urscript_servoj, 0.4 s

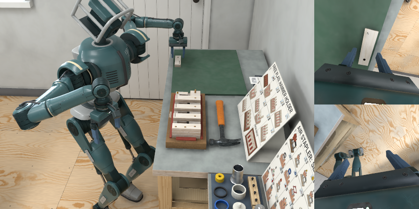R joints 105 78 -82 121 -75 108 -134, 344 -338 1042, 0 0 -100, 0 -100 0, 110. L joints 87 141 -89 115 91 -88 -85, 79 590 920, -1 1 -100, -85 -52 0, 58. Torso joints 352. Base. Camera 1142 -1074 1899, -49 66 -56, 81 58 -3
servoj([1.8378, 1.3555, -1.4261, 2.1057, -1.3048, 1.8864, -2.3442]) # right
rq_move(0) # right
servoj([1.5249, 2.4657, -1.5619, 2.0077, 1.5867, -1.5424, -1.4818]) # left
rq_move(121) # left
set_torso([0.352])
set_base([0.000, 0.000, 0.0000])

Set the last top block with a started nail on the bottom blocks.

servoj([1.8350, 1.3571, -1.4283, 2.1077, -1.3078, 1.8825, -2.3452]) # right
servoj([1.5675, 2.4625, -1.6726, 2.0046, 1.5206, -1.4792, -1.4761]) # left
set_torso([0.353])
set_base([0.000, 0.000, -0.0001])
